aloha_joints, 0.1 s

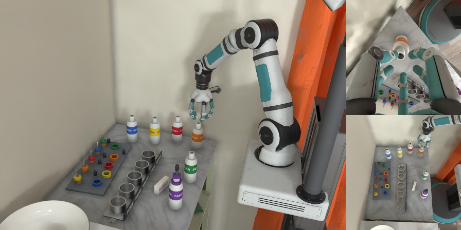R joints 45 22 109 0 50 -125, 416 -350 191, 0 1 -100, 17 98 1, 44, tips 0 -30 147, 29 -10 147, 18 24 147, -18 25 147, -29 -10 147. Torso joints 757. Base. Camera 139 1166 995, 23 -85 -46, -96 -28 4
[0.780, 0.382, 1.899, 0.005, 0.865, -2.181, 0.28, 0.000, -0.030, 0.147, 0.029, -0.010, 0.147, 0.018, 0.024, 0.147, -0.018, 0.025, 0.147, -0.029, -0.010, 0.147, 0.757, 0.000, 0.000, 0.000]

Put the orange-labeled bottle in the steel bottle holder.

[0.777, 0.423, 1.880, 0.004, 0.841, -2.148, 0.28, 0.000, -0.030, 0.147, 0.029, -0.010, 0.147, 0.018, 0.025, 0.147, -0.017, 0.024, 0.147, -0.029, -0.010, 0.147, 0.757, 0.000, 0.000, 0.000]
